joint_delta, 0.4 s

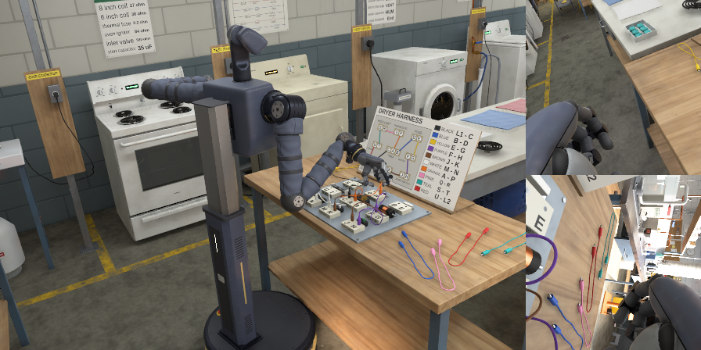R joints -15 10 17 137 -46 -103 -5, 248 -489 153, -54 -54 -64, 70 -71 2, 14, tips 17 27 106, 18 67 108, 6 44 74, -10 40 66, -21 39 60. L joints 79 121 -84 123 119 -51 -12, 319 432 271, -6 -33 -94, -99 17 0, 13, tips 17 -27 106, 18 -67 108, 6 -44 74, -10 -40 66, -21 -39 60. Torso joints 817. Base. Camera -1026 -1407 865, 58 72 -38, 75 -65 -8

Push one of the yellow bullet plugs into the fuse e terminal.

R558469399527584527474501t500500500m500500500l500500499 L500500499500500501499499t500500500i500500500m500500500r500500499l501500499 B500500500
